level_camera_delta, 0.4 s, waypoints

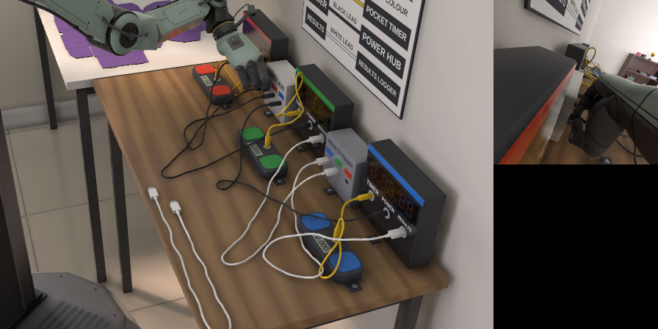R 73 874 1581, 38 92 -13, 30 -25 -92, 0, tips 19 44 128, 25 66 131, 8 54 75, -14 52 67. Base. Camera 1702, 2 57 82, 100 -4 0

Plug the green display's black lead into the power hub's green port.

R491494497500497501501t501499500i500499500m500500500r500500500 B500500500
